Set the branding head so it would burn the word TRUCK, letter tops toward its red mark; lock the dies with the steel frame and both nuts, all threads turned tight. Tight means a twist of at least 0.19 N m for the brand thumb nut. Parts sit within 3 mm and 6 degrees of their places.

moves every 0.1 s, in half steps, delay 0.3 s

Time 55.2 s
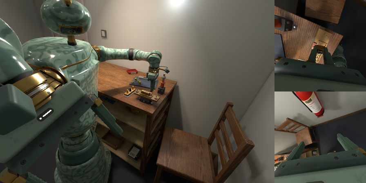C531 R488555278558581494454527416110e416566256 L534608436503600500455501411022e494564497

L500510500500500500500
L498500500
hold
hold
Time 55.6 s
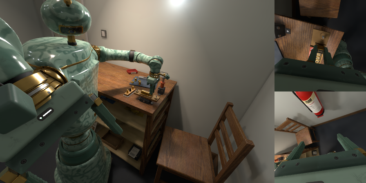C531 R487555279558581494454527416110e416566256 L534614436501600500449500414022e494566497

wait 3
L495502503
L493506505
L493508505
L495508503
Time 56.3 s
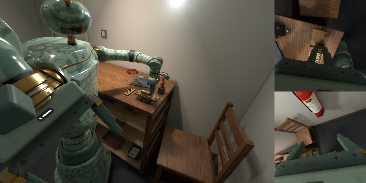C531 R487555279558581494454527416110e416566256 L533614436501600500449500414022e494566497

L496510501
L498510500
L498510500
hold
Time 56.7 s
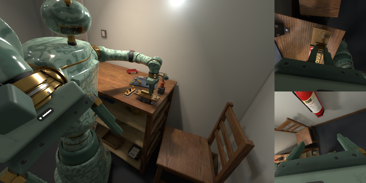C531 R487555279558581494454527416110e416566256 L532616437501600500449500414022e493567498

L498504500
hold
hold
L500498500500500500500
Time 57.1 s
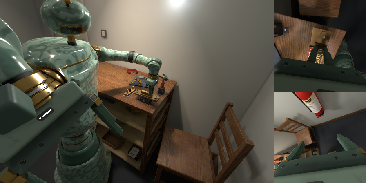C531 R487555279558581494454527416110e416566256 L532617437501600500449500414022e493568498

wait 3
L498500500500500500510
L498500500500500500506
hold
hold
L500492500
L500478502
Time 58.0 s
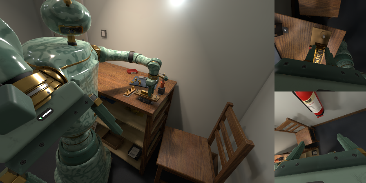C531 R487555279558581494454527416110e416566256 L532617437501600500449500414027e493568498

L502464508499498496500
L506454521498498488500
L514456548497496476500
L525472587500496459500
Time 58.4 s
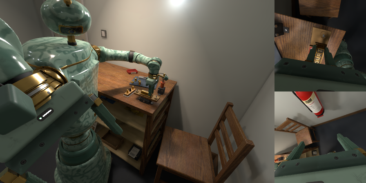C531 R487555279558581494454527416110e416566256 L532614437501600500449500414028e493566499

L533484616503494444510
L537486627510492439500
L543484632514490438521
L546480630518490447500
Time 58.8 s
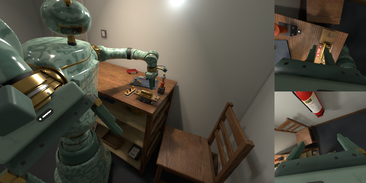C531 R488555279558581494454527416110e416566257 L536607450524597499453511413028e481564513

L538484629519490464505
L519494629517488484500
L495506631513486502500
L468520629507486523500
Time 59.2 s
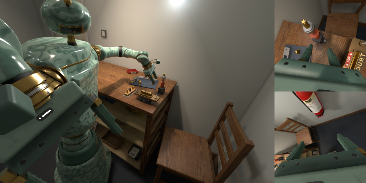C531 R487555279558581494454527416110e416566256 L546603477560579511468537412055e462564525

L451532624498488541500
L448536620486488554500
L452536618477490560500
L455532613471492559500
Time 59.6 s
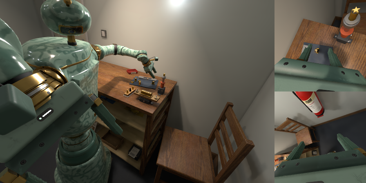C531 R487555279558581494454527416110e416566256 L543606504553582523473541413055e451561529

L462528597471494549500
L472528573478496535500
L483530546486498521500
L492528520
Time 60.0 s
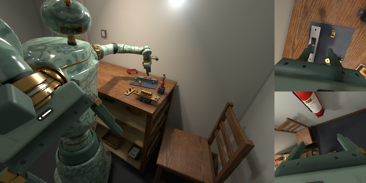C531 R487555279558581494454527416110e416566256 L534613529514599509468513406055e455561528

L497522505
L500510500
L500502500
L500500500500498502500
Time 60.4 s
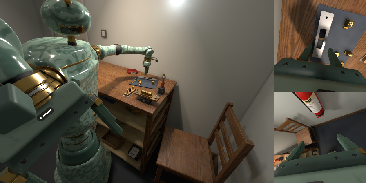C531 R487555279558581494454527416110e416566256 L531619538501600499468500405055e459562527

hold
L500500500500500500500
hold
L498498500
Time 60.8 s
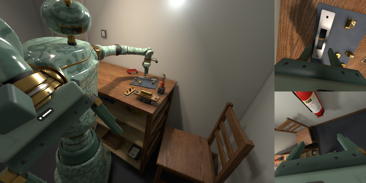C531 R487555279558581494454527416110e416566256 L531620538500600500469500405055e460563526

hold
hold
L527502491498500498500
L550510484496502499500
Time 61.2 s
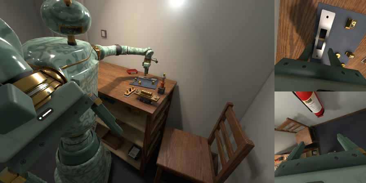C531 R487555279558581494454527416110e416566256 L531620538500600500468500405055e459562526

L546524485498502498500
L531538490
L512538498500500498500
L504532499
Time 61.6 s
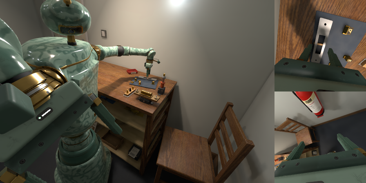C531 R488555279558581494454527416110e416566256 L538623535501600498467498405055e467564522

L500518500
hold
hold
hold
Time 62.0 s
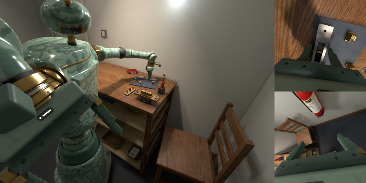C531 R487555279558581494454527416110e416566256 L540629535501600497468498405055e469567521

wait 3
L498500500500500500460
L500500500500500500460
L500500500500500500460
L500498500500500500490
L500490500500500500490
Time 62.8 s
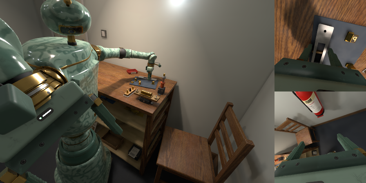C531 R487555279558581494454527416110e416566256 L540629535501600498468498405051e469567521

L500472500500500500490
L500454498502500498500
L499444494505500493500
L500436482511502486500
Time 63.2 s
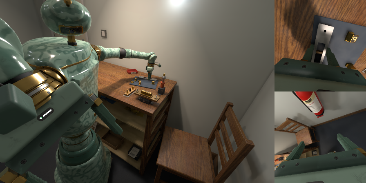C531 R488555279558581494454527416110e416566256 L540629535501600498468498405042e469567521

L502428457519504474500
L502422430525504462500
L502422410529506451500
L502422398528508447500
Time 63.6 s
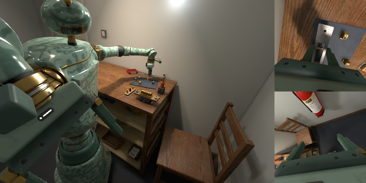C531 R488555279558581494454527416110e416566256 L540617532509599504467507406042e461562526

L501420392522508449500
L499418392514510456500
L497416391504512471500
L494434389495512487500
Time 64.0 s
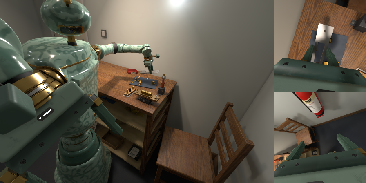C531 R487555279558581494454527416110e416566256 L541600513544587523471537412042e450559530

L492460379487512496500e555494481
L488500376484512511500
L482536377480512531500
L478560378478510545500
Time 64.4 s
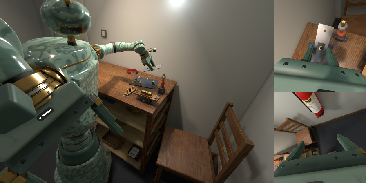C531 R487555279558581494454527416110e416566256 L539586493560577521473545414042e453558529

L475564376483510556500
L474560377487508560500
L472554381493506556500
L476550401497506545500
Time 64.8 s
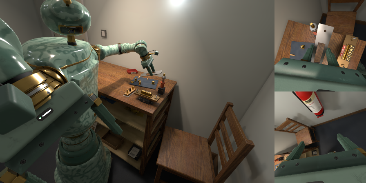C531 R487555279558581494454527416110e416566256 L535593465541591504459523412042e475561518

L484544430500506529500
L490538461499502516500
L493530485
L497518496500500502500
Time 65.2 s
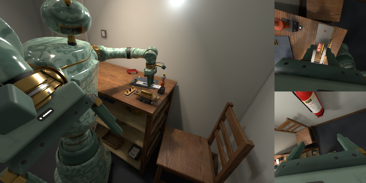C531 R488555279558581494454527416110e416566256 L530604444507600499450503413042e489563504

L498506500
hold
hold
hold
